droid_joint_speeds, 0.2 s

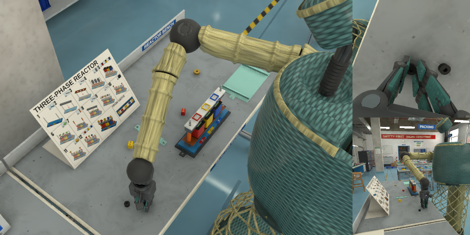R joints 95 -19 64 99 -90 -62 5, 393 372 20, 0 0 -100, 93 38 0, 17. Torso joints 704. Base. Camera -100 744 1253, 43 -47 -77, -74 -68 0

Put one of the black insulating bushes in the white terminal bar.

[0.14, 0.11, 0.14, 0.15, 0.09, -0.07, -0.01, 0.92, -0.004, 0.000, 0.000, 0.00]
